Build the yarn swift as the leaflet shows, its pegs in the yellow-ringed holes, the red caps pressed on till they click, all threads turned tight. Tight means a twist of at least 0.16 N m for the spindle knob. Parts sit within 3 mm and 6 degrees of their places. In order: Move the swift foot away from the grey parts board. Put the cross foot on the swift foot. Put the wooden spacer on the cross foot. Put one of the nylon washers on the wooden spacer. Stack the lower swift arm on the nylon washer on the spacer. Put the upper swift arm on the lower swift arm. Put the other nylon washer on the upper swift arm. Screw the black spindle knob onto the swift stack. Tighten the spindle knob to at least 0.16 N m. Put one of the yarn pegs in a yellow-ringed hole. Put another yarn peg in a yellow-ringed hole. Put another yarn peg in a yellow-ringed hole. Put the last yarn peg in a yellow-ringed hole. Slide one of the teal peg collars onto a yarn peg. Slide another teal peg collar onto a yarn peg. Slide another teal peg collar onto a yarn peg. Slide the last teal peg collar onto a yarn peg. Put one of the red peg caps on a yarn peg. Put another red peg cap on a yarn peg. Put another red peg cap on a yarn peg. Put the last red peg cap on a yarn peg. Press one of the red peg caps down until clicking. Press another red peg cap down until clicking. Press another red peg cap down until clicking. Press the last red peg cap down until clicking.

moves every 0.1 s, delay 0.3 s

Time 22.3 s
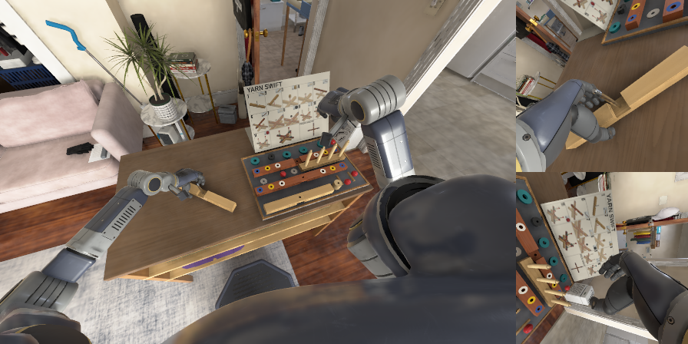C556 R562593360547582533444498583050t515515624i521580625m504579625r488580622l472581609e595607293 L435661337500600499452499412056t515489625i521418626m504418625r487417622l473416609e392607244 E481556

R494524471492507514500e506503474
R492521473493506514500e504501476
R491517475493506513500e503501480
R491514477494506512500e501501484
R491511479495505510500e501501486
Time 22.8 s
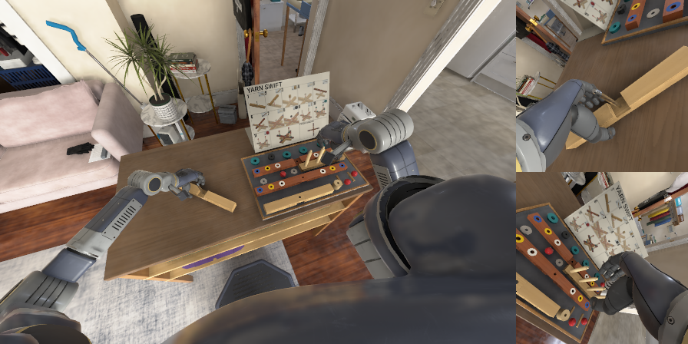C556 R559608343526595514457498590050t515515624i521580625m504579625r488580622l472581609e598612273 L435661338500600499452499412056t515489625i521418626m504418625r487417622l473416609e392607244 E481556

R491509482495504509500e502500490
R492508485496503508500e501499493
R494506488497503507500e501499495
R495504491498502505500e502498498
R497503494499501503500e503496501
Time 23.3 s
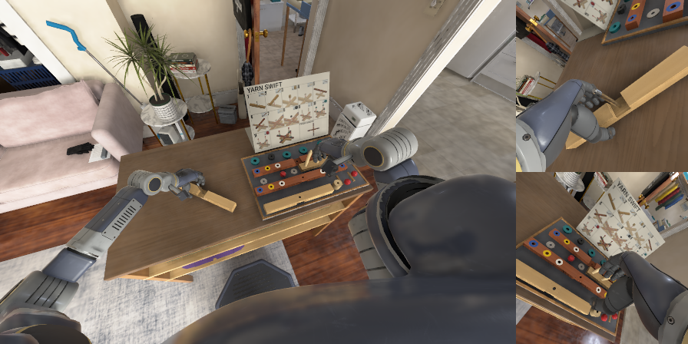C556 R554614332507600503466500594050t515515624i521580625m504579625r488580622l472581609e597615261 L435661338500600499452499412056t515489625i521418626m504418625r487417622l473416609e392607244 E481556

hold
R500502498
hold
hold
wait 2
R500502498
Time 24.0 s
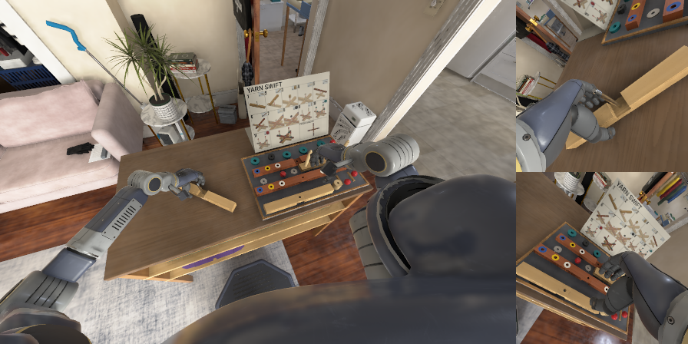C556 R551615329500600500468500595050t515515624i521580625m504579625r488580622l472581609e595616257 L435661338500600499452499412056t515489625i521418626m504418625r487417622l473416609e392607244 E481556

R499503498
hold
R500502498
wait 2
R501510499t500503500i500499500r500499500e482514503
R501518499t500507499i500497500m500499500e449535501
R500522499t500502500i500499500m500500501e426540502
R500523498t500497501m500499501e420531503
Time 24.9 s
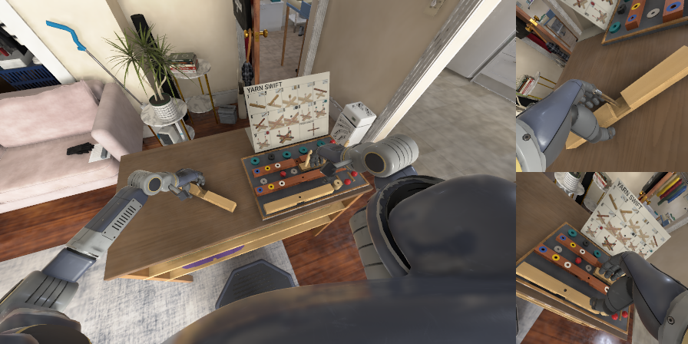C556 R551616329500600500468500595049t515515624i521579625m504579625r488580622l472581609e595616257 L435661338500600499452499412056t515489625i521418626m504418625r487417622l473416609e392607244 E481556

R500525498e425518502
R500526498t500498500e432508501
R501530498e432499499
R500535498500500500500e439492495
R500539498e456489490
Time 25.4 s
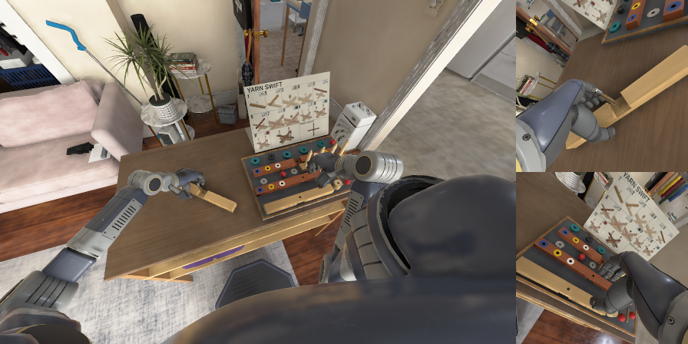C556 R551627329500600500468500595048t515515625i521578625m504578626r488579622l472581609e554634256 L436661338500600499452499412056t515489625i521418626m504418625r487417622l473416609e392607244 E481556

R501542498500500499500e472490485
R502543498e485493483
R501537498e494496485
R501529499t500504500i500496500m500495499r500496500l500497500e499497489
R501521499t500505500r500495500l500496500e500498494
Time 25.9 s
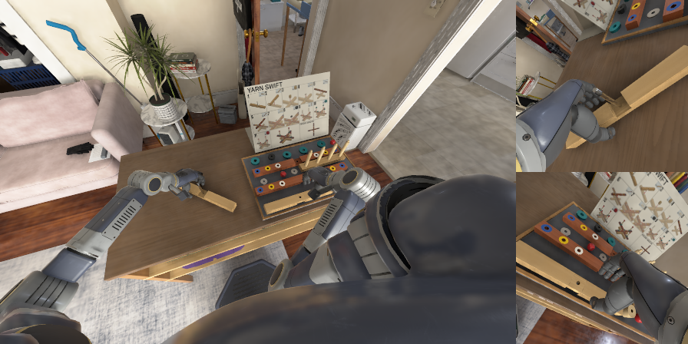C556 R551647329500600499468500595048t515515624i521578625m504578626r488579622l472581609e522630251 L436661338500600499452499412056t515489625i521418626m504418625r487417622l473416609e392607244 E481556

R500514499i500496500m500495500r500495500l500496500e499499498
R500508499t500504500i500496500m500496500r500495500l500496500
Rt500503500i500496500m500496500r500495500l500496500
Rt500504500i500496500m500495500r500495500l500496500
Rt500504500i500496500m500501500r500494500l500496500
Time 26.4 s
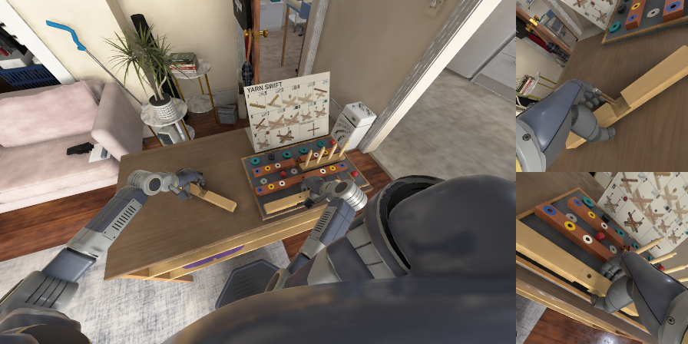C556 R551660329500600500468500595038t515520624i521574625m504572625r488574622l472577609e518627246 L436661338500600499452499412056t515489625i521418626m504418625r487417622l473416609e392607244 E481556

Rt500501500i500496500m500502500r500494500l500495500
Ri500501500m500499500r500499499l500494500
Rt501512497i500496499m500495499r500497499
Rt502525493i500490497m500492498r500496499
Rt503531489i499485496m500492497r500495499
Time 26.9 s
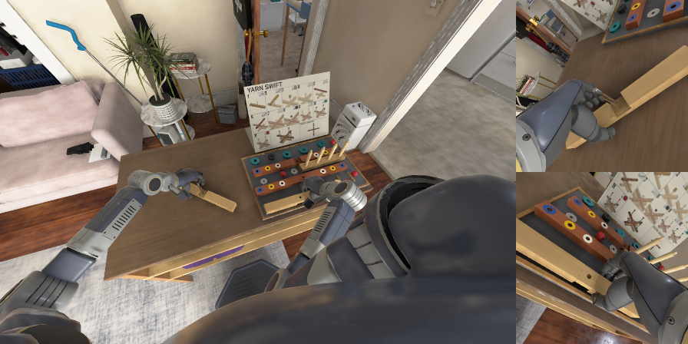C556 R551660329500600500468500595033t515522625i521569625m504571625r487568622l472570609e518627246 L436661338500600499452499412056t515489625i521418626m504418625r487417622l473416609e392607244 E481556

Rt502530490r501494498l500498499
R501500500i500484496m500491497l501497499
R501500501
Rr500495499l500499500
hold
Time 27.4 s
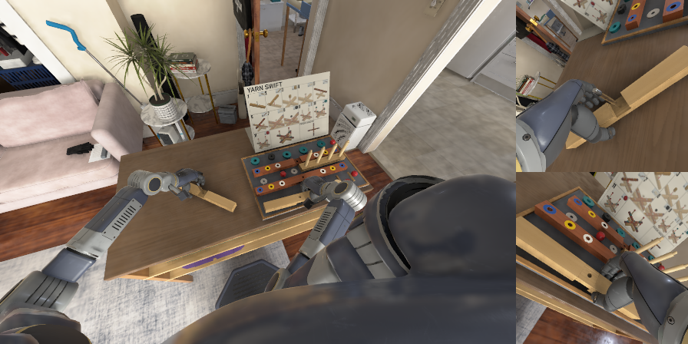C556 R551660329500600500468500595028t516525624i520569625m504568625r487567622l472566609e518627246 L436661338500600499452499412056t515489625i521418626m504418625r487417622l473416609e392607244 E481556

hold
R500494499 L500491499
R500486499 L500479500
R499477499 L499466500501500500500
R494470500500499500500 L498457498e486479504
R478467502500495501500 L490455491501501499500e483478496
